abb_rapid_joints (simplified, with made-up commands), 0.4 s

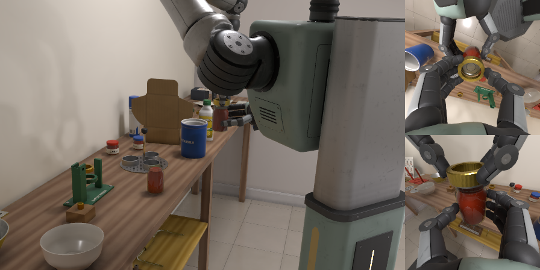R joints 28 58 -52 127 -19 4 144, 454 -7 224, 30 93 -20, 95 -31 0, 47, tips 0 -33 144, 23 32 147, 0 32 147, -23 32 147. L joints 128 12 -109 109 -68 30 159, 452 3 297, 3 0 -100, -88 48 -3, 46, tips 0 30 144, 23 -25 146, 0 -34 147, -23 -24 146. Torso joints 689. Base. Camera -691 735 590, 83 -48 -29, -49 -87 4
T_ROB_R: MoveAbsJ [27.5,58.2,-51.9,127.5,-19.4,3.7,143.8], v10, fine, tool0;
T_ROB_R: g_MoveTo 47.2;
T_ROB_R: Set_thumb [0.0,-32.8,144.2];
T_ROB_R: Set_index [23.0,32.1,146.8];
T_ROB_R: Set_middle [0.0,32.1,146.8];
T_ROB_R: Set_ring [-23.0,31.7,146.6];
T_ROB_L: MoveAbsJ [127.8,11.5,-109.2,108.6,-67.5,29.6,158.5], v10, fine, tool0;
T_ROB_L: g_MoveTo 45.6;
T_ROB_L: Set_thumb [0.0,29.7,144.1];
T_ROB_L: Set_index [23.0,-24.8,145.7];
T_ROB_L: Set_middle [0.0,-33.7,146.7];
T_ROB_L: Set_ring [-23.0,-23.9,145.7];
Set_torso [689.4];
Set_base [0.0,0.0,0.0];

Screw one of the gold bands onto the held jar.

T_ROB_R: MoveAbsJ [27.5,58.2,-51.9,127.5,-19.3,3.7,143.8], v10, fine, tool0;
T_ROB_R: g_MoveTo 32.3;
T_ROB_R: Set_thumb [0.0,-1.0,132.8];
T_ROB_R: Set_index [23.0,13.6,142.4];
T_ROB_R: Set_middle [0.0,12.6,141.6];
T_ROB_R: Set_ring [-23.0,13.6,142.3];
T_ROB_L: MoveAbsJ [127.3,11.5,-109.4,108.8,-67.4,28.9,158.6], v20, fine, tool0;
T_ROB_L: g_MoveTo 30.9;
T_ROB_L: Set_thumb [0.0,0.5,133.0];
T_ROB_L: Set_index [23.0,-10.8,141.7];
T_ROB_L: Set_middle [0.0,-6.3,138.8];
T_ROB_L: Set_ring [-23.0,-11.5,142.4];
Set_base [-0.1,0.0,0.0];
